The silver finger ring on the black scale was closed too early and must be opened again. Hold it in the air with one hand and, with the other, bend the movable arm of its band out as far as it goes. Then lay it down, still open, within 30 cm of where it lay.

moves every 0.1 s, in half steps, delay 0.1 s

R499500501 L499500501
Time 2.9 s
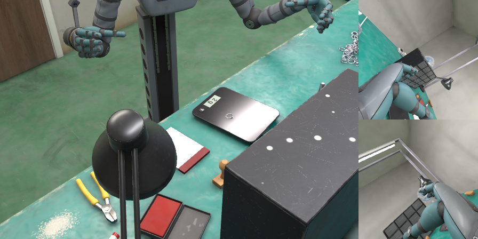C542 R451629480593485466463460416096t515488623i521606624m504606625r487607622l472604602e420689568 L586635518422486438438500578096t515512623i521394624m504394625r487393622l472396602e565682599

Lm500502500
Li498500500m500519499r500511501l500502501
Li496500500m500544485r500542494l502524507
Li495500500m502556462r502564467l506554496
Lm502542456r503552448l507562468
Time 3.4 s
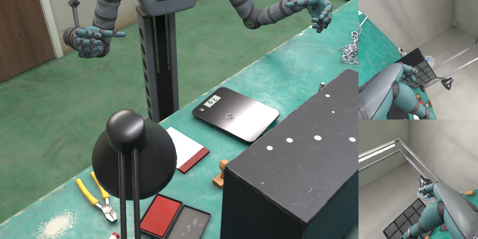C542 R451630480593485466463460416096t515488623i521606624m504606625r487607622l472604602e420689568 L586635518422486438438499578087t515512623i518395624m504426618r487421620l473410608e564682599

Li498500500m502519468r502524454l504539454
Lr501504475l502512462
Lm500502493
Lm500500495r500500498
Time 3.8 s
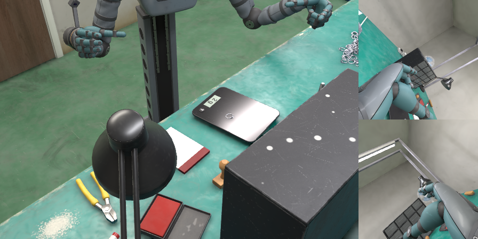C542 R451630480593485466463460416096t515488623i521606624m504606625r487607622l472604602e420689568 L586635518422486438438499578072t515512623i516395624m506456579r490460569l478461563e564682599

Rm500498500 Lr500500498l500500498
Ri498500500m500481499r500489501l500498501
Ri496500500m500456485r500458494l502476507
Ri495500500m502444462r502436467l506446496
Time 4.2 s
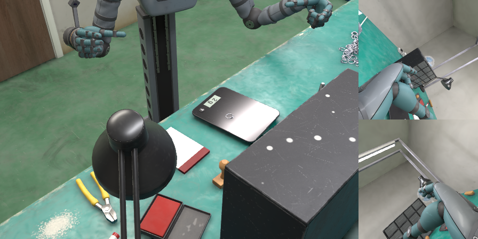C542 R451630480593486466463460416096t515488623i520606624m504595625r487600622l472603603e420689568 L586635518422486438438499578072t515512623i516395624m506456574r490460566l478461560e564682599

Rm502457456r503448447l507438468
Ri498500500m502481468r502475456l504461454
Rl502488462
Rm500499494
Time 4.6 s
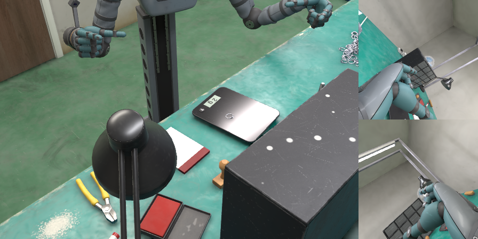C542 R451630480593485466463460416071t515488623i516604624m506544580r490539572l478538570e420689568 L586635518422486438438499578072t515512623i516395624m506456574r490460566l478461560e564682599

Ri499499500m500500495r500501495l501500494
R503502497504498498500t500506501i499494501 L491502497504498496500t500494501i499505501
R508510491511494497500t500511501i500489501l500500499 L480510489511496491500t500489501i499511501
R512514487517492497500t500512501i500486498 L470518480518494487500t500488501i500512501
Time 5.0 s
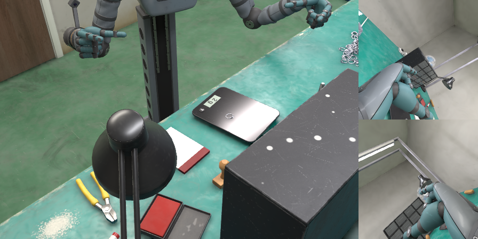C542 R452630479593486466464462415066t515491624i515601625m506544575r490540567l479539560e420689568 L585636517423490437437499578067t515509624i515398625m506456574r490460566l478461560e565682599

R515516484520490496500t500511499i500487493 L464524474522492485500t500489500i500513496
R516520482524488495500t500511494i500487486 L456526470526490481500t500490494i500513488
R521522481527486495500t500513486i501488485 L449530466530490476500t500488487i501513483
R522522479528486493500t500511484i501489490 L445534462533490476500t500489483i501510486
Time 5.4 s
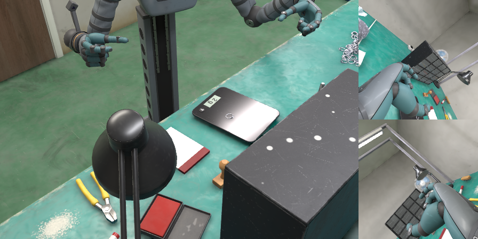C542 R456634476595488472470479407041t515507621i515582615m506544574r490540567l479539560e416688565 L577643510427512432432494573042t515494622i515417618m506456574r490460566l478461560e566681602

R522524477530486495500t501509488i502490496 L445534460533488476500t501491487i502509493
R522524477530486495500t501510494i501491499 L445534460534488475500i500503498
R522524477528486493500t501510498i501488500 L445536460534488475500t500496498i500504500e506484443
R523524478527486495500t501511499i500495500 L445536460533488473500t500495499
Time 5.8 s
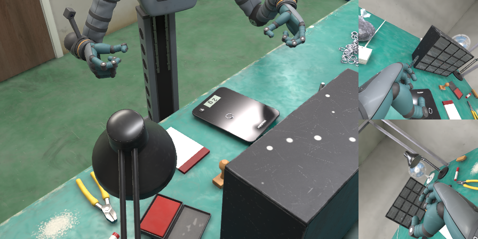C542 R461640470597488481481502402021t516520607i517569608m506544574r490540567l479539560e413685559 L565652501438543434424489564027t516483607i516426607m506456574r490460566l478461560e569678597

R523524478528484496500t501508500i501495500 L445534460533488473500t500497500l501500499
R523524478530484495500t501506500i501496500 L445536460534488475500t501492498i501507497m500500497r500499498l501500498
R522524479528486493500t500506500 L445538457533488476500t500499500i500501500m501500500r500499500l501500500
R522524479528486493500t500499498i501494497m500500499r500500498l500500499 L445538457532488475500t500497499i500505499m500500499r500500499l500500499
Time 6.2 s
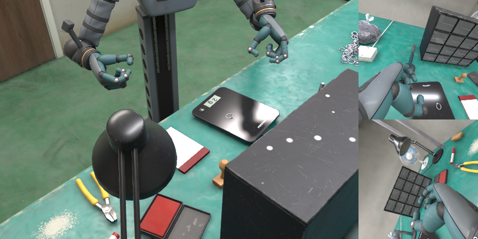C542 R467645465599487490493524403008t518530607i518563608m506543574r490540567l479539560e411682552 L553661491455569444416489554018t517477606i517431606m506456573r490460565l479461559e568674581

R523524478530486495500t500498499i500499499m501500500r500500499l501500500 L445540460532488475500t500502501i499497502m500500502r500500501l500500501
R523524478528486496500t500501500m500500501 L445540460533488476500e458462422
R525524479527486495500m500500501 L445542460533490476500m500500501e463448425
R525524479527486495500t500502500i500499500 L449546461530490476500e462444432
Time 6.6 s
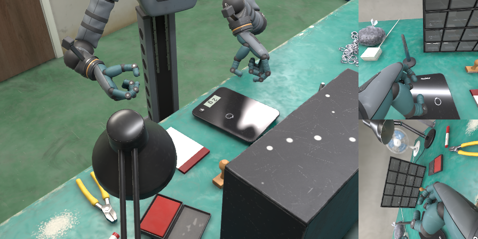C542 R472651460599484498505545411006t517531606i518560607m506543574r490540566l479539559e411679544 L541671482474588460410493543020t517477606i517429608m506456574r490460566l479461560e559667563

R525526479530486495500t501505497i501493497m500500498r500500498l500500499 L452552464529490478500e446454441
R522524482525488496500t500501500i499500500m500500499r500500501l499500500 L461552472523492484500
R519522485520490496500i499502501m500501500r500500501 L472548483515494490500
R517522491517492497500i499504502m500500501r500500501l500500501 L486546492508496494500e477490487
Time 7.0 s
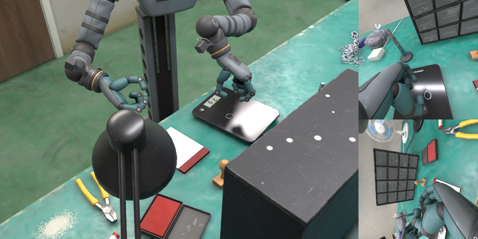C542 R476657455598480504516562423001t518535605i519558606m506543573r490540566l478539559e414676536 L532683474491597478407499536020t517478606i517429608m506456574r490460566l479461560e548657550

R514520494513492498500 L496542499e496496496
R510514495508494500500 L503530503500500500500
hold
hold
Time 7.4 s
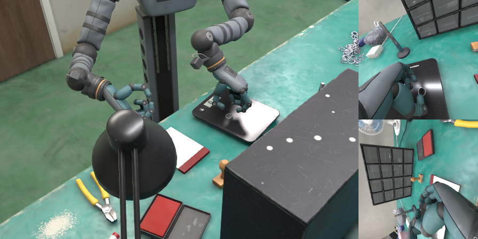C542 R479661453597478507520568429003t518534606i518560608m506543574r490540566l478539560e417675532 L531691474493598481406500535020t517478606i517429608m506456574r490460566l479461560e546657549

L500498503
hold
hold
R502498504 L502498504
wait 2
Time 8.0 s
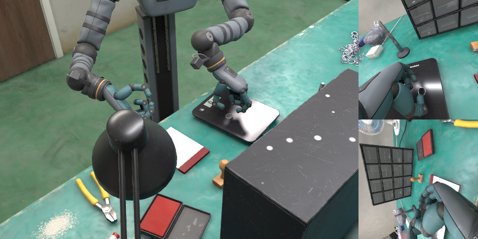C542 R479661453597478507520568429003t518534606i518561608m506543574r490540566l478539560e417675532 L531691474493598481406500535020t517478606i517429608m506456574r490460566l479461560e546657549

L502500504
L501508501500506500500
L501516501500510500500
L501520501
L500518503
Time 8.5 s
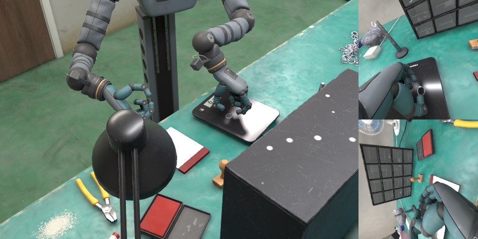C542 R479661453597478507520568429003t518534606i518561608m506543574r490540566l478539560e417675532 L531693474492598481408500538020t517478606i517429608m506456574r490460566l479461560e547658550

L500514503
L500510503
hold
hold
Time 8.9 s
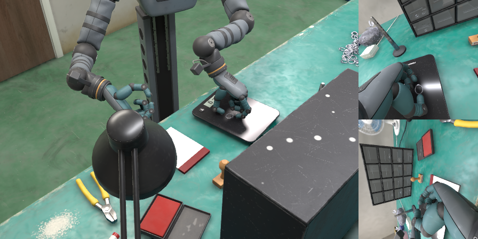C542 R479661453597478507520568429003t518534606i518561608m506543574r490540566l478539560e417675532 L531696473492598481408500539020t517478606i517429608m506456574r490460566l479461560e546660550

hold
L501500501
hold
hold
L502500504
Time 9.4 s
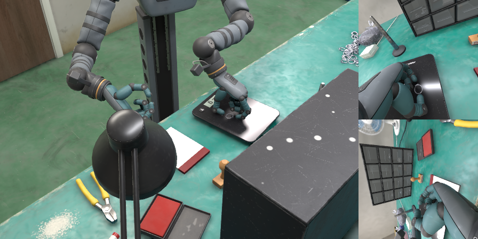C542 R479661453597478507520568429003t518534606i518561608m506543574r490540566l478539560e417675532 L531697473492598481408500539020t517478606i517429608m506456574r490460566l479461560e546660550

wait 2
L500500503
hold
L500500503
hold
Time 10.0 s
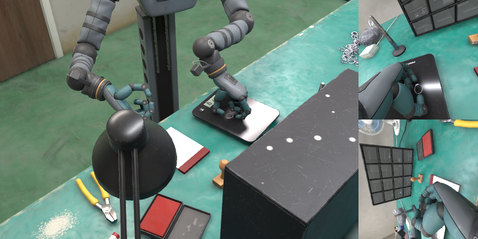C542 R479661453597478507520568429003t518534606i518561608m506543574r490540566l478539560e417675532 L531697473492598481408500539020t517478606i517429608m506456574r490460566l479461560e546660551

hold
L500502503
hold
Li500499500
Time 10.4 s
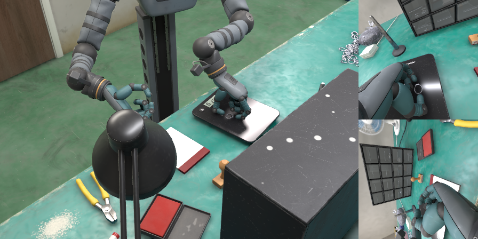C542 R479661453597478507520568429003t518534606i518561608m506543574r490540566l478539560e417675532 L531697473492598481408500539020t517478606i517429608m506456574r490460566l479461560e546660551

hold
hold
Lt501495500i501505500
hold
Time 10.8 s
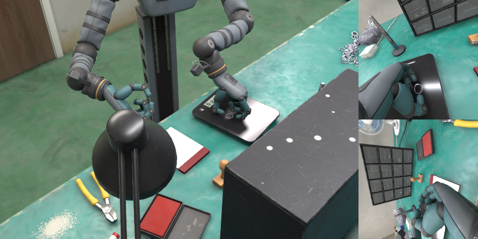C542 R479661453597478507520568429003t518534606i518561608m506543574r490540566l478539560e417675532 L531697473492598481408500539020t517478606i517428608m506456574r490460566l479461560e546660551

hold
L503502503i500505500
Li500505500
Lt500498500i500505500
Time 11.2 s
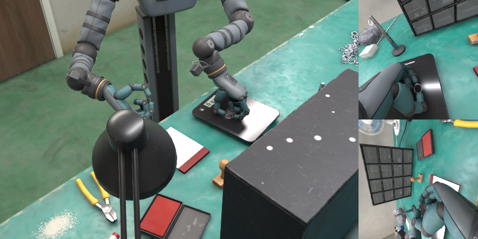C542 R479661453597478507520568429003t518534606i518561608m506543574r490540566l478539560e417675532 L531697473492598481408500539013t518473606i518435608m506456574r490460566l479461560e546660551

Lt500497500i501505500
Lt500499500i501502500
Lt500498499i500502499m500500499l500500499
Lt500497499i500503498m500500497r500500497l500500497
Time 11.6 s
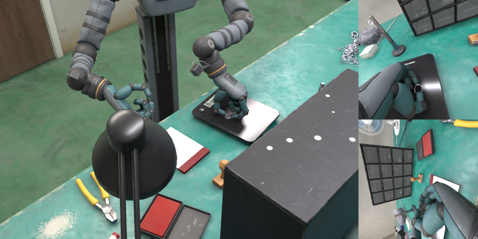C542 R479661453597478507520568429003t518534606i518561608m506543574r490540566l478539560e417675532 L531697473492598481408500539011t518473606i518438608m506456574r490460566l479461560e546660551

hold
Lt500496499i501505498m500500497r500500497
Lm500500497r500500497l501499498
hold
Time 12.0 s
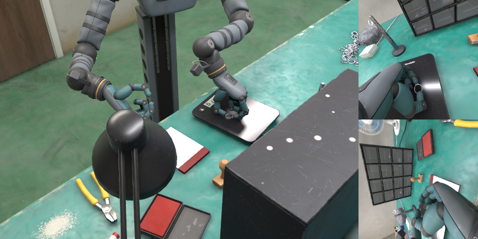C542 R479661453597478507520568429003t518534606i518561608m506543574r490540566l478539560e417675532 L531697473492598481408500539010t518471607i518437608m506456571r490460563l479461557e546660551

Lm500500497r500500497l501499498
R504500504 L503498503m500500497r500500497l500500498
R512502508 L503490503
R519506512 L501484501t499498498i501505498m500500497r500499498l500499498
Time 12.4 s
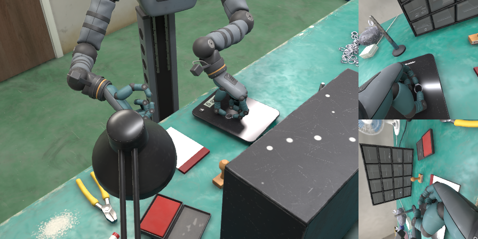C542 R479661454597478507520568429003t518534606i518561608m506543574r490540566l478539560e417675532 L531697474492598481408500539010t518471607i518437608m506456567r490460559l479460554e546660551

R523506513 L500480503t499499498i500504499m500499499l500499499
R526508516 L500470503m500500501r500499500l500500501
R530512517 L500454503r500499501
R535512519 L499446501496506496500r500500502
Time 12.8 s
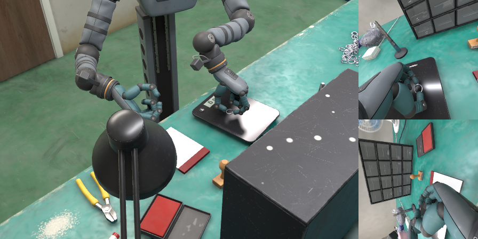C542 R485663456597478507520568429003t518534606i518561608m506543574r490540566l478539560e418677534 L531691473492598481408500539010t518472606i518437608m506456566r490459558l478459553e547659550

R537512518e523516508 L493450499487518491500
R537514518 L491462497483524486500
R537514518 L491474497481524485500e524498509
R535514519 L489480498481524485500e526498510
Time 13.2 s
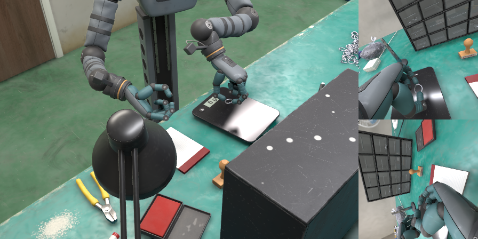C542 R493666460597478507520568429003t518534606i518561608m506543574r490540566l478539560e422680536 L530681472497596472414512550010t518472606i518437608m506456567r490459560l478460554e550657550

R535512519 L489482498481524485500
R537512518 L490484499480524487500
R537512518 L490488499480524487500
R537512518501500499500 L491488497481526485500
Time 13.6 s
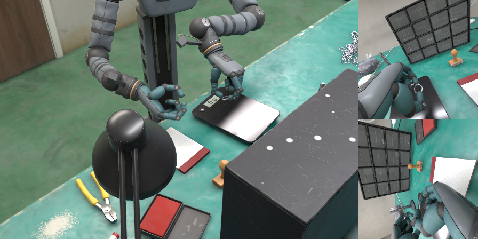C542 R501670463597478507520568429003t518534606i518561608m506543574r490540566l478539560e425682538 L527677471501591458427529562010t518472606i518437608m506456567r490459560l478460554e555657552

R537510516 L491488497481526485500
R537510516 L491488497480524487500
R537508516 L491490497480524487500
R534504513 L490488496481524485500
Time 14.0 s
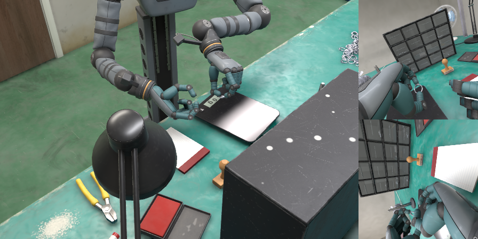C542 R509672466597477507521568430003t518534606i518561608m506543574r490540566l478539560e429684540 L525674469502583445445547569010t518472606i518437608m506456567r490459560l478460554e561658556

R531498507 L490488496481524485500
R527494506 L491488497480524487500e525494515
R523494505 L491488497480524487500
R516496504 L493490499485520489500
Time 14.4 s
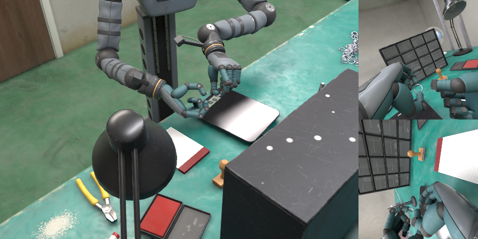C542 R516672468597477507521568430003t518534606i518561608m506543574r490540566l478539560e433685540 L523672467499574433464562570010t518472606i518437608m506456567r490459560l478460554e566658560

R506498503 L496496502494510495500
hold
hold
hold
R511498502501496499500
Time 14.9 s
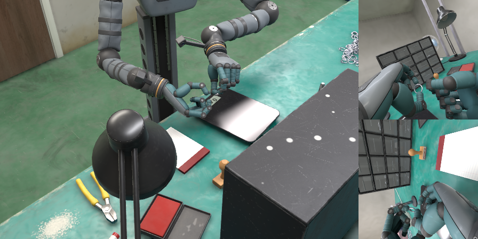C542 R517672468597478507521568430003t518534606i518561608m506543574r490540566l478539560e434685539 L522671467498571430471567569010t518472606i518437608m506456567r490459560l478460554e568658561

R523498505503492497500
R523496505
R516496504
R510496504
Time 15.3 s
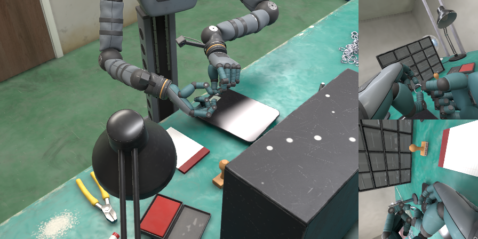C542 R521671468597476510524569432003t518534606i518561608m506543574r490540566l478539560e436684538 L522671467498571430471567569010t518472606i518437608m506456567r490459560l478460554e568658561

hold
R500498503
hold
Rt500503500i500497500
Rt500505500i501495500
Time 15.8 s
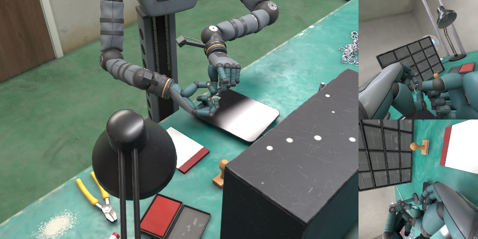C542 R522671468597476510524569431003t518534606i518560608m506543574r490540566l478539560e437684538 L522671467498571430471567569010t518472606i518437608m506456567r490459560l478460554e568658561

R497498503
Ri501495500e508500500
R500498503i500495500
Rt500501500i500495500
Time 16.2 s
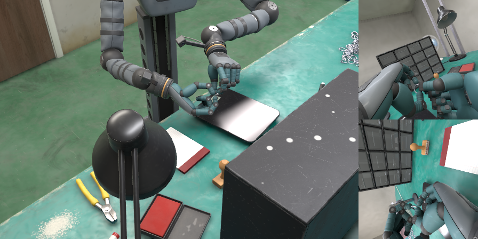C542 R521671468597476510524569431000t518538606i519555608m506543574r490540566l478539560e437685538 L522671467498571430471567569010t518472606i518437608m506456567r490459560l478460554e568657561

Rt500502500
Rt500502498i500497498
Rt501509494i502492494m500500498r500500497l501500498
Rt502511493i503490493m500500497l501500497
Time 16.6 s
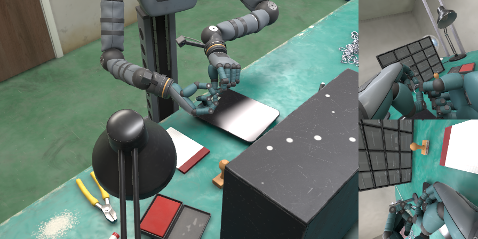C542 R522671469597476510524569431000t518539606i519552608m506543574r490540566l478539560e437685538 L522671467498571430471567569010t517472606i518438608m506456567r490459560l478460554e568657561

Rt501508495i501493495m500500497r500500497
Rt501510495i502491495m500500497r500500497l500500497
Ri502490494m500500497r500500497
Rt501511494m500500497r500500497l500500498
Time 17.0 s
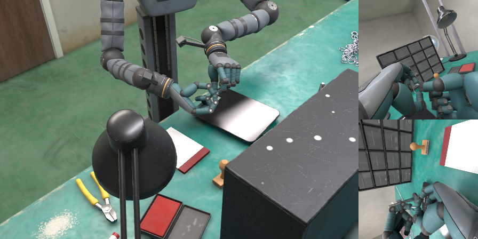C542 R522671469597476510524569432000t517540606i520551608m506543570r490540562l479539556e437685538 L522671467498571430471567569009t517472606i518438608m506456567r490459560l478460554e568657561

Rt502512493i502489493m500500497r500501497l501501498
Rm500500497 Lt500499500m500500501
Rr500501498l500501498 Li500501500
Lt500501500i500499500m500500499
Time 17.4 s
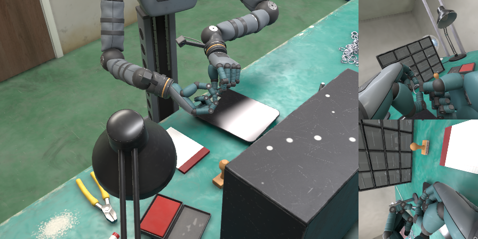C542 R522671469597476510524569431000t517540606i519551608m507543566r490541559l479540554e437685538 L522671467498571430471567569009t517471606i518438608m506456567r490459560l478460554e568657561

Rm500501499r500501499l500501499 Lt500502500m500500499
Lt500503500i500498500
Lt500503500i500497500
Lt499503500i499496500
Lt499501500i499495500m500500502r500500502l500500501
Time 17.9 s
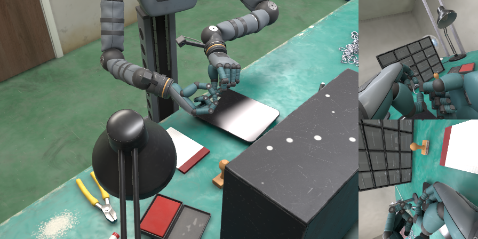C542 R522671469597476510524569431000t517540606i519551608m507544565r490542558l479541552e437685538 L522671467498571430471566569013t517474607i518436608m506456567r490459560l478460554e568657561

Lm500500505l500501503
Lt501499500m500500506r499500503l500501504
Lt501499500m500500505r500500502l501501503
Lr500500502l500500502
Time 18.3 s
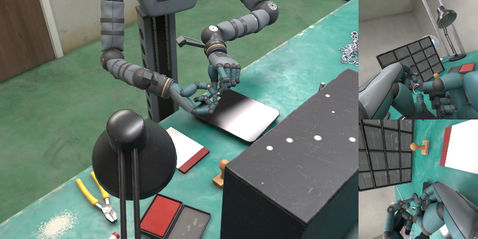C542 R522671469597476510524569431000t517540606i519551608m507544565r490542558l479541552e437685538 L522671467498571430471567569016t517475607i517431608m506457571r490459562l478460557e568657561

Lr500500502
Lm500500501l500500501
Lr500500502
Rt503513492 L504498504500500503500r500501501
L518490516503504514500
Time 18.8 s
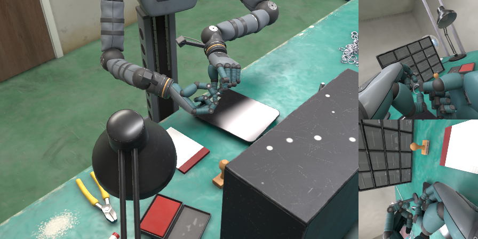C542 R522671469597476510524569431000t517540606i519551608m507544565r490542558l479541552e437685538 L522671467497571430471566569016t517475607i517431608m506457574r490459566l478461559e568657561

L531484526508508529500
L531488523510512542500
L524498512512514549500
R499498501494502503500 L520504505515514552500e531484529
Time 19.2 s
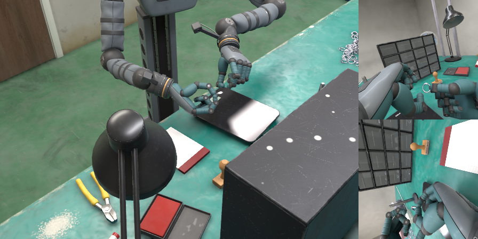C542 R522671469597476510524569431000t517540606i519551608m507544565r490542558l479541552e437685538 L527669471475572435461553575016t517474607i517431608m506457574r490460566l478461559e575656568

R497498500486502506500 L516508501516514550500
R499498501480502506500 L514508499514514549500
R500498500482502505500 L511510500513514550500
R500498500483504506500 L510510498515514552500
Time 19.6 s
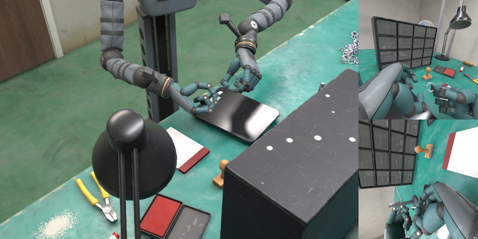C542 R522671468598481511520562424000t517540606i519551608m507544565r490542558l479541552e437685538 L529670471441562448454527584016t517474607i517431608m506457574r490460566l478461559e581653574

R497498500483504506500 L508510497514514549500
R499498501486502503500 L507506498510510539500
R499498501489502503500 L503504500507508528500
R499500501492502503500 L497504500505508524500
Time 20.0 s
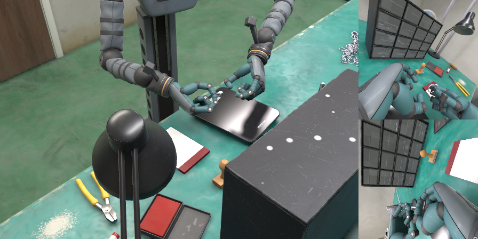C542 R522671468598486510516553417000t517540606i519551608m507544565r490542558l479541552e436685539 L530672471419543459457504590016t517474607i517431608m506457574r490460566l478461559e584647574

R499500501493500502500 L500504500506504522500e496420463
R499498501492502503500 L503504500508504527500e484432461
R499496501485502505500 L500508500511510541500e473458456
R499498501482502505500 L494510500514516549500
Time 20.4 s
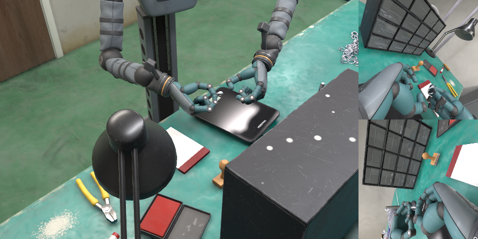C542 R522671468599489510514548413000t517540606i519551608m507544565r490542558l479541552e436685539 L531672470410526465461491592016t517474607i517431608m506457574r490460566l478461559e583631567

R497500500483504506500 L487510499516516550500
R499498501486502506500 L483506498515514552500e465538467
L477506498515514552500e462552470
R499498501497500500500 L479502499513512542500
